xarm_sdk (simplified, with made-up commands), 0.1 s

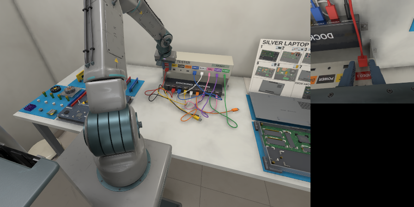R 673 14 125, 45 1 -89, 0 100 1, 29. Base. Camera -144 -176 550, 73 24 -64, 29 -96 -3
arm.set_servo_cartesian([672.7, 14.1, 124.5, 179.5, 26.6, 179.6])
arm.set_gripper_position(223)
base.move(0.0, 0.0, 0.0)

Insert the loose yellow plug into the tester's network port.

arm.set_servo_cartesian([625.7, -12.1, 140.5, 179.7, 25.3, 170.0])
base.move(0.1, 0.0, 0.0)
